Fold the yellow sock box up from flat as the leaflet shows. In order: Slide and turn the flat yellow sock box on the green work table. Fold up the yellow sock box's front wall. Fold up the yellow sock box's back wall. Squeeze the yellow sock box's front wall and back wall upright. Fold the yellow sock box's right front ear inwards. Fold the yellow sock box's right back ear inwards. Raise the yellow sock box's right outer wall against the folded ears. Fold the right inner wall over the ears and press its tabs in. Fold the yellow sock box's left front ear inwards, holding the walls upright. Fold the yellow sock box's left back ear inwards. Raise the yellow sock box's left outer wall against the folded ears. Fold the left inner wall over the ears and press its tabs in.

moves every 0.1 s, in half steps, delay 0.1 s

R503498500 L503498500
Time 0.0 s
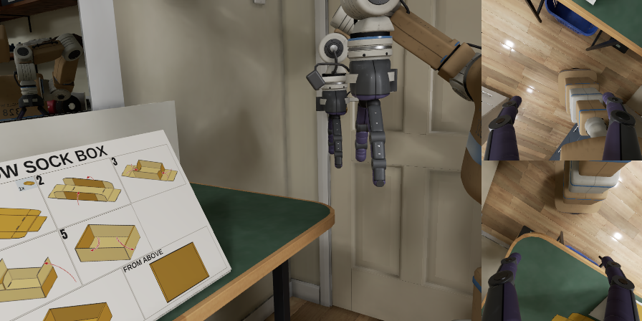C512 R551553494500600500488500401126t500426646i500574647e587469534 L543537404500600500512500599126t500575646i500426647e577460360

Lt500502499i500498499
Lt500510494i500490495
Lt500519488i500480489
Lt500523483i500476484
Lt500518485i500481486
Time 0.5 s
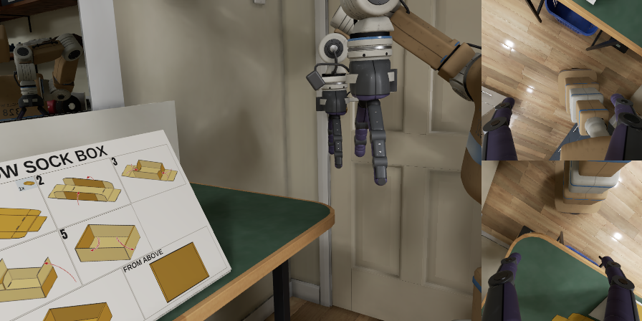C512 R551553494500600500488500401126t500426646i500574647e587469534 L543537404500600500512500599126t500593634i500409637e577460360

Lt500509491
Lt500502497i500495496
hold
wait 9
R503498500500492500500t500501500i500499500
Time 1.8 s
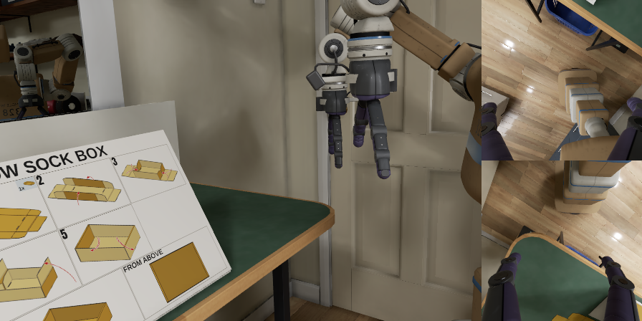C512 R551553494500600500488500401126t500426646i500574647e587469534 L543537404500600500512500599126t500600627i500398628e577460360

R503498500500456500500t500512500i500488500 L503502500
R503496500500418500500 L503506500
R503496500500398500500t500510499i500490499
R503498500500392500500t500502501i500498501e509486489 L503500500
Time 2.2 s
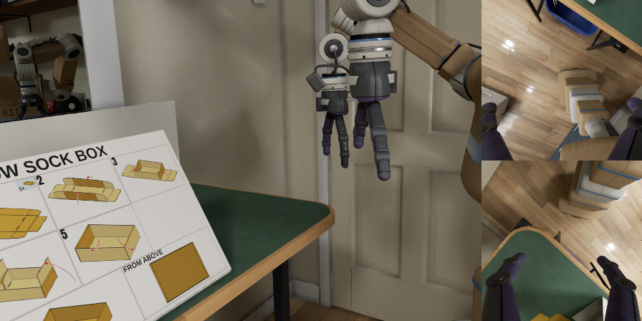C512 R551553494500600500518500402112t500436647i500564647e588469533 L543538404500600500512500599126t500600627i500398628e577460360

R502498501499390502500t500509502i500482502
R503498500499388502500t500499500i500497500
R503498500500392500500t500500499
R503498500500392500500t500499499i500501499e508484484
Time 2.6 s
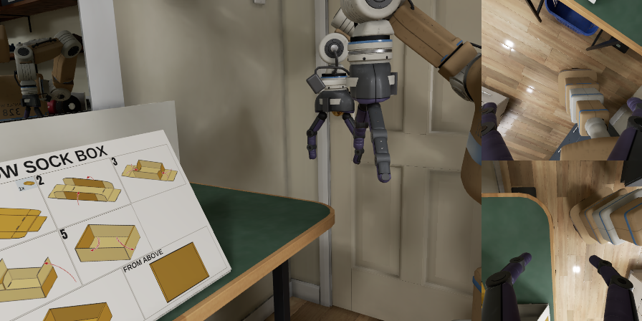C512 R551553494500600500587500451096t500441647i500553648e590465531 L543539404500600500512500599126t500600627i500398628e577460359

R502496501500390500500t500513501i500482500
R504496501500390500500t500501499i500502499
R503498500499390502500
R503498500499392502500e500500497
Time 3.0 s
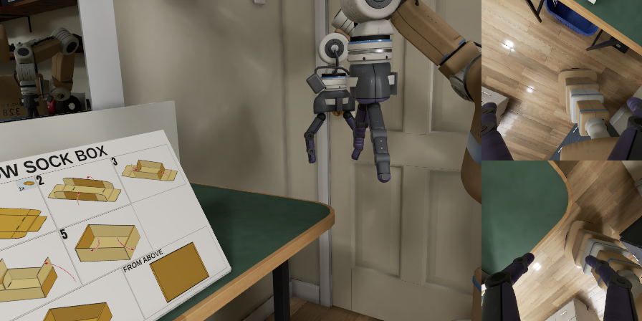C512 R551553494501600500596499527088t500445647i500550648e592462529 L543539404500600500512500599126t500600627i500398628e577460359

R502498501500392500500t500498500
R502498501500392500500e496504499
R503496500500392500500
R503498500500396500500i500501500e493506502
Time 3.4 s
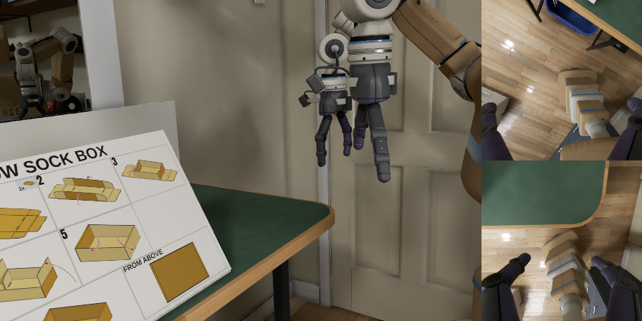C512 R551553494501600500549500587099t500441646i500557646e592462528 L543539404500600500512500599126t500600627i500398628e577460360

R503498500500434500500
hold
R503498500499496502500
hold
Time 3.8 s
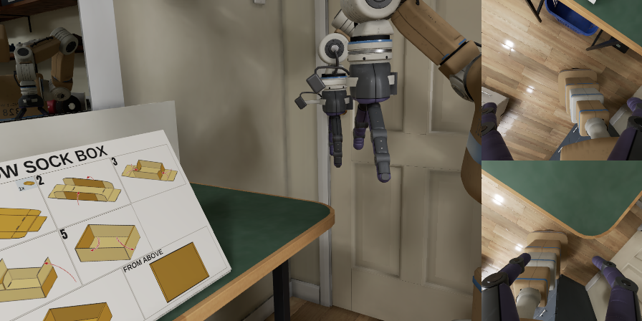C512 R551553494501600500512500599100t500441646i500558646e592462529 L543539404500600500512500599126t500600627i500398628e577460359

hold
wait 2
R503496500
R504494501 L504496501
hold
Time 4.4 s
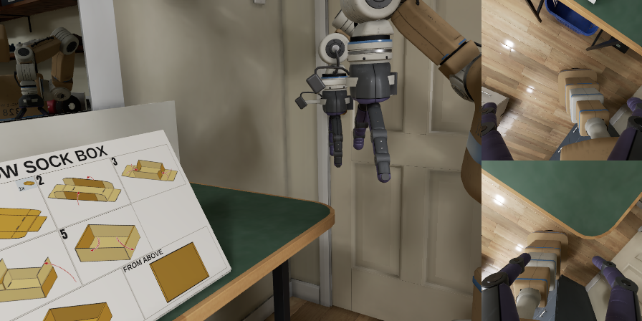C512 R551553494500600500512500599100t500441646i500558646e592462529 L543539404500600500512500599126t500600627i500398628e577460359

hold
hold
hold
B503493496
B509482489
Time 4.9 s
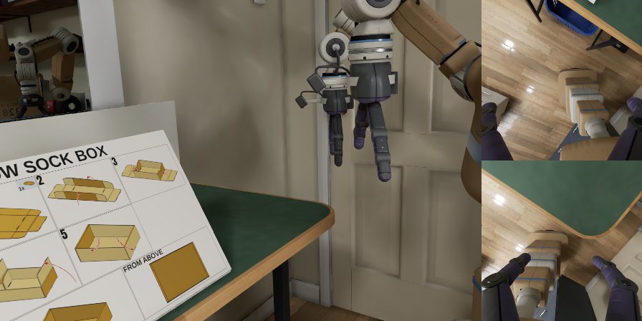C512 R551552494500600500512500599100t500441646i500558646e592462531 L544538404500600500512500599126t500600627i500398628e576460361

B516469481
B521459474
B525449469
B527445466
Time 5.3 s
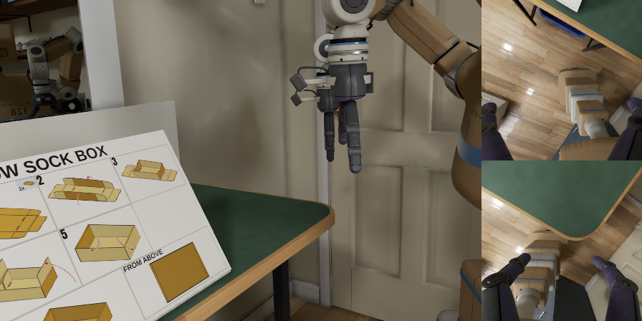C512 R549552510500600500517500599100t500441646i500558646e592462544 L538538421500600500517500599126t500600627i500398628e569460376

B528442464
B527444465
B524451470
B521458474
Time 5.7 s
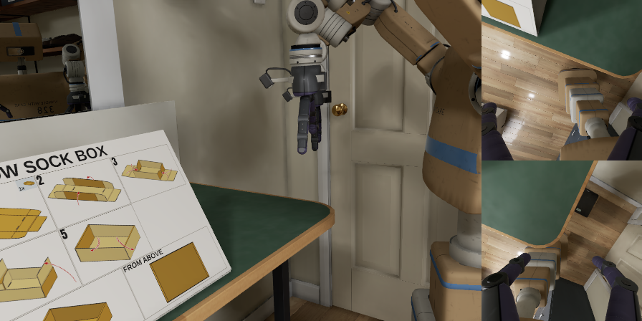C512 R549553547500600499528501596100t500441646i500558646e596462578 L527538460500600500527500596126t500600627i500398628e552460413

B516468480
B509482489
B505491494
B507491493
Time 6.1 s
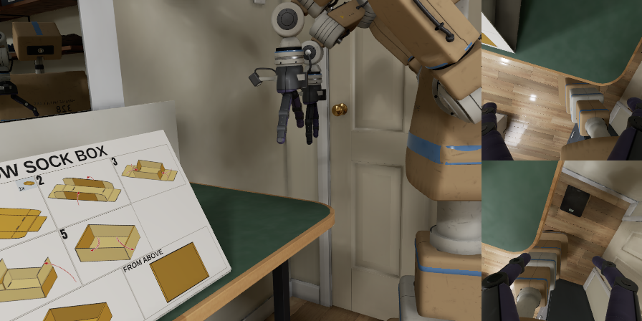C512 R550553564500600499532501595100t500441646i500558646e598462589 L524538478500600499532500595126t500600627i500398628e547460426

B515481486
B525469478
R499504517498500499500 B532461472
B536454468
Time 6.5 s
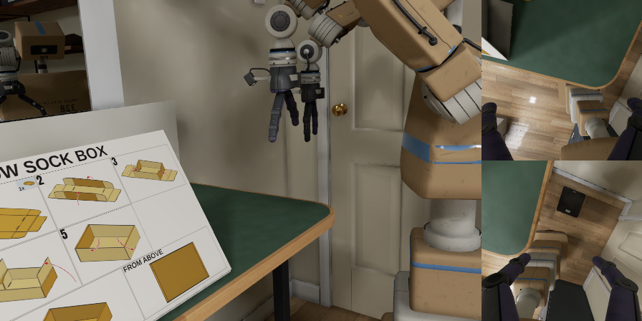C512 R550552573500600500536500593100t500441646i500558646e598462599 L521538488500600500536499593126t500600627i500398628e542460439

B539450465
B539450464
B536453466
B532458471
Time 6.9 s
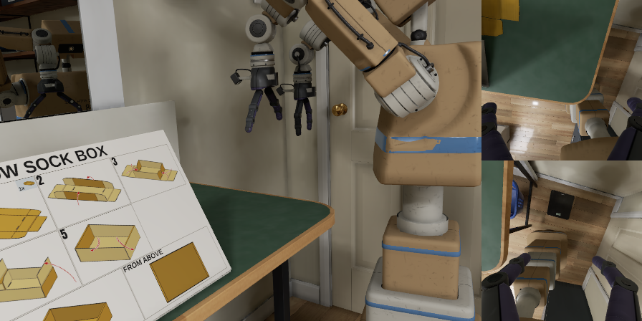C512 R550553609501600500546500589100t500441646i500558646e602462631 L512538528500600500546500589126t500600627i500398628e526460478

B527466476
B519477483
hold
hold
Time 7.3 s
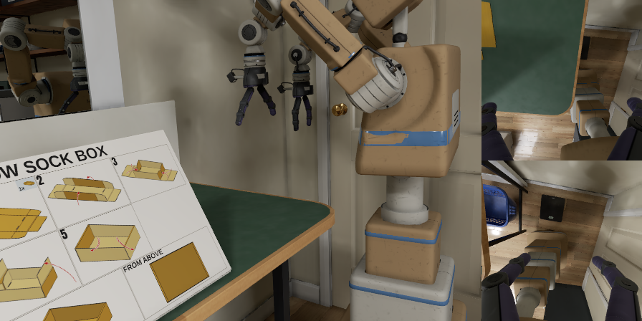C512 R552553630500600499551501586100t500441646i500558646e604462644 L509538551500600499551501586126t500600627i500398628e521460495

hold
hold
hold
hold
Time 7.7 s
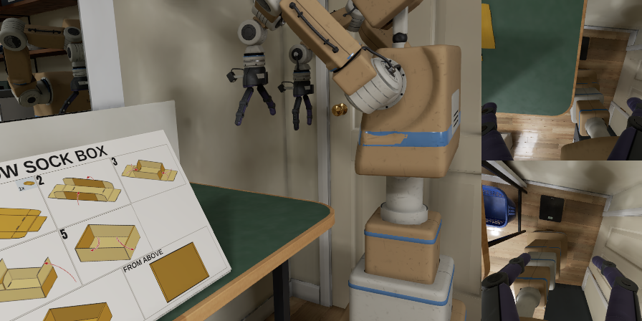C512 R552552628500600500551500586100t500441646i500558646e604462644 L509538549500600500551500586126t500600627i500398628e521460495

L503498500
hold
hold
hold
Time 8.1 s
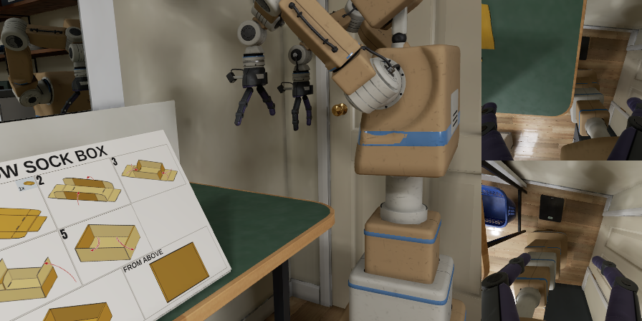C512 R552552628501600500551500586100t500441646i500558646e604462644 L509538549500600500551500586126t500600627i500398628e521460495

hold
L469514474501490508500
L437530450500480516500
L419538438499476520500
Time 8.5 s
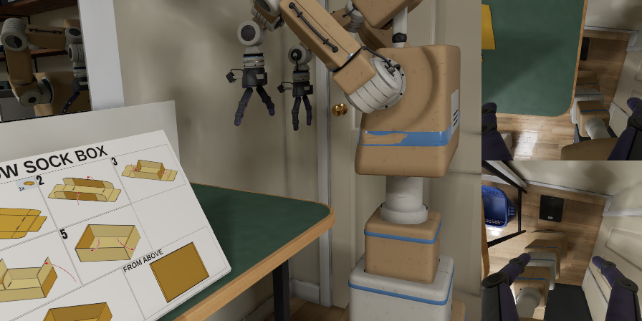C512 R552552629500600500551500586100t500441646i500558646e604462644 L505540546497600500547502588126t500600627i500398628e519462491

L418538437501476521500
L419538438499476523500
L421538439499476523500
L421538442499476523500
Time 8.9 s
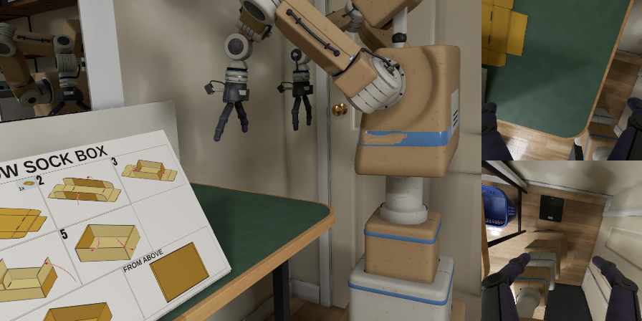C512 R552552628501600500551500586100t500441646i500558646e604462644 L489548535485599498533507594126t500600627i500398628e516465485

L421536442501476521500e482526477
L419536441501476521500e483526480
L419536441499476523500
L419538441501476524500
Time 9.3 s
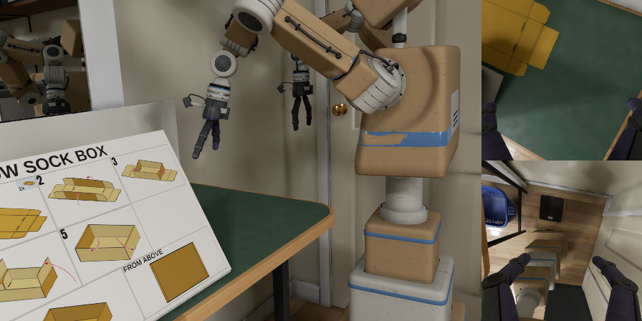C512 R552552628500600500551500586100t500441646i500558646e604462644 L470557521470595494513510599126t500600627i500398628e511472479

L421538442501476524500e471550481
L421536442499476523500e470558483
L418538442499474523500e470562486
L418536442499476523500e473562488
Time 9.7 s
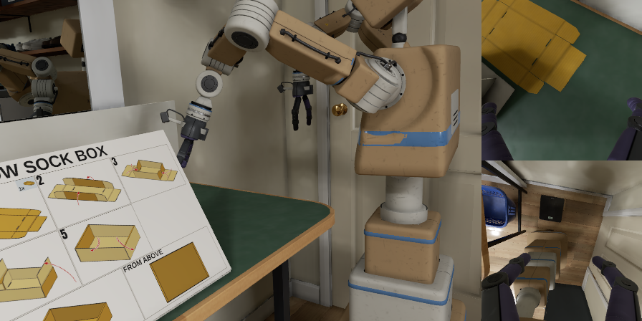C512 R552552628500600500551500586100t500441646i500558646e604462644 L454565510459590489496511599126t500600627i500398628e506480475

L420536443499476523500e476562491
L419536441499476523500e478564495
L418536442501476524500e479566501
L420536443501476524500e481570505
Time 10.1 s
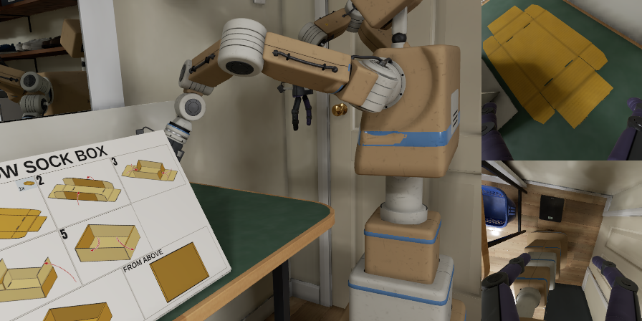C512 R552552628500600500551500586100t500441646i500558646e604462644 L435574497448583479475509596126t500600627i500398628e501496473

L418538442499476523500e484566516
L420536443499476523500e484568526
L424532447499478523500
L439528454500482518500
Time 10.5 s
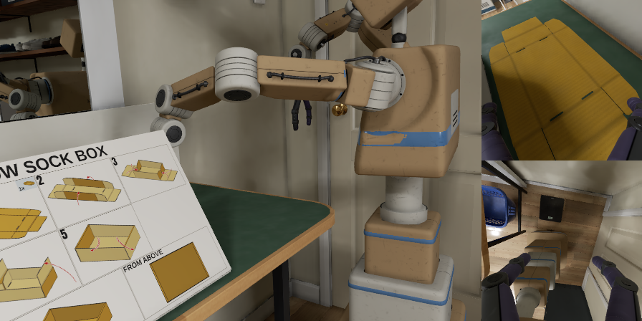C512 R552552628500600500551500586100t500441646i500558646e604462644 L417582484441575469458504590126t500600627i500398628e498509477

L454518467501486514500
L476508485
L494500498501498506500
hold
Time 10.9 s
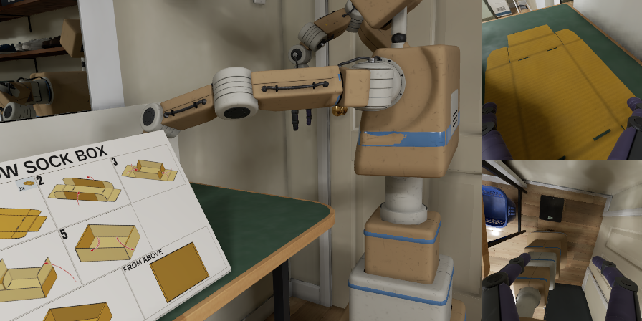C512 R552552628501600500551500586100t500441646i500558646e604462644 L408586478439571464450501587126t500600627i500398628e497514481

hold
hold
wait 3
L506494502
hold
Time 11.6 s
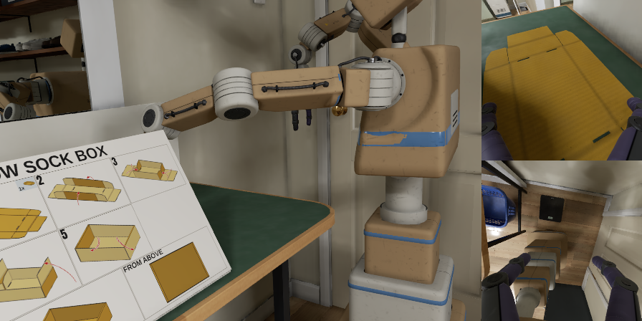C512 R552552628501600500551500586100t500441646i500558646e604462644 L409586478438570464450500587126t500600627i500398628e497514481

hold
hold
L502514501
L500530503
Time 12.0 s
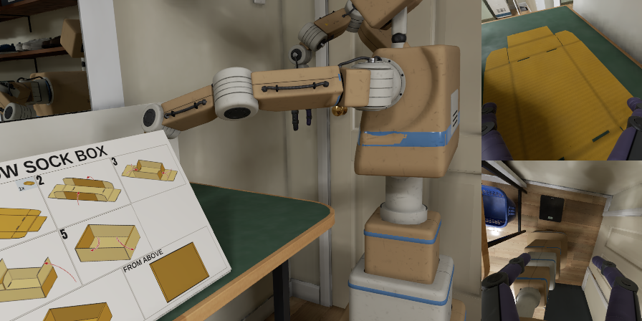C512 R552552628501600500551500586100t500441646i500558646e604462644 L409587479438570464450500587126t500600627i500398628e497515481

L502534501
L504526501
L506520499
L504514501
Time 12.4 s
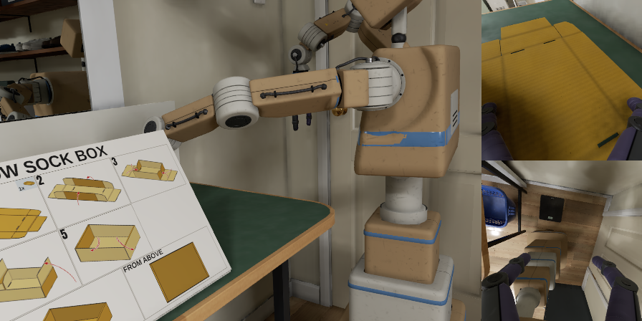C512 R552552628501600500551500586100t500441646i500558646e604462644 L408594479438570464450500587126t500600627i500398628e497520484

L504506501
hold
Lt500501499
Lt500502499
L506500502
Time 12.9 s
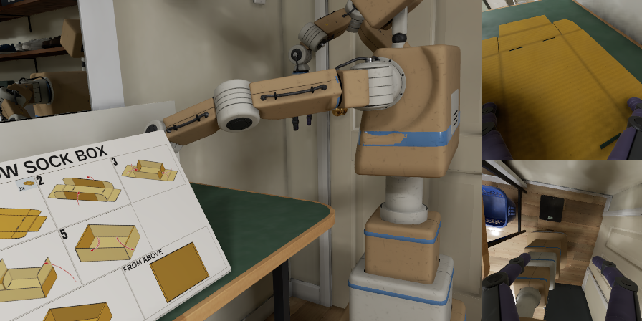C512 R552552628501600500551500586100t500441646i500558646e604462644 L408595479438570464450500587126t500601627i500397628e497521485

L513500519501500498500
L522502539503500497500i500501501
L528502554504502495500
L529502556504502493500
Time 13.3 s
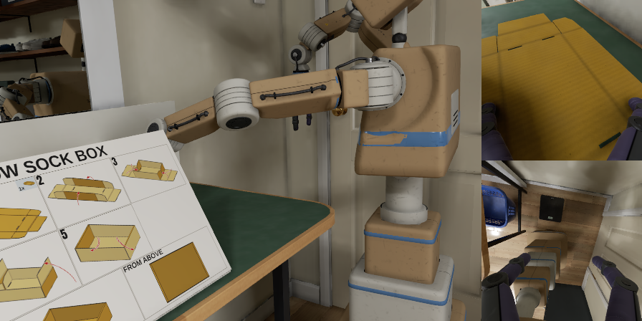C512 R552552628501600500551500586100t500441646i500558646e604462644 L411595485439571465450500587126t500602626i500396628e497520486

L533502561504502493500
L534502565504502493500i500502502
L536502566504500493500i500503502
L538502570505500491500
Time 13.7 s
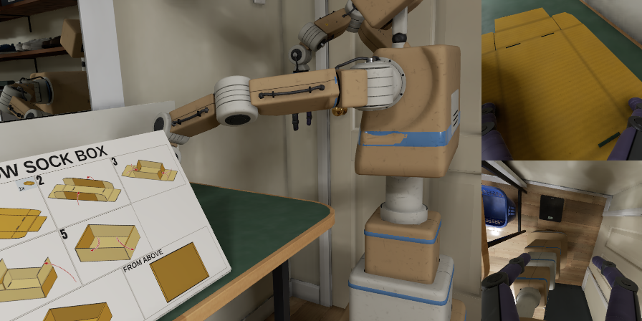C512 R552552628501600500551500586100t500441646i500558646e604462644 L417595497442575467451500587126t500602626i500396628e497518492

L541500576505500491500
L542502574505500491500
L545502577506498492500
L548502577506496492500t500499500i500502501
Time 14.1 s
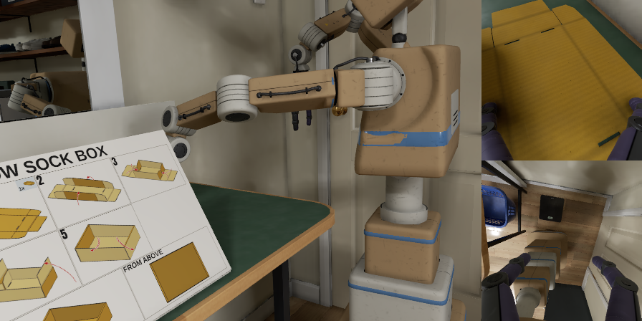C512 R552552628501600500551500586100t500441646i500558646e604462644 L423595510447579469451501587126t500602626i500398629e497518498

L550502578508494491500
L553502578508492491500
L558502577509490489500i500501501
L562502575510488488500
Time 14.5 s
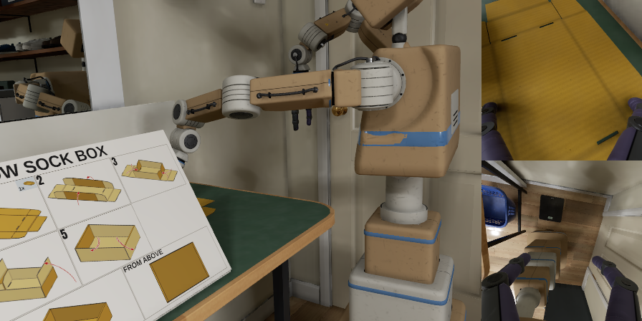C512 R552552628501600500551500586100t500441646i500558646e604462644 L433596526453583470447501585126t500601626i500398629e500518510

L565502572513486485500
L567502569514484483500
L572502563517480480500
L575502557518478478500e551512576
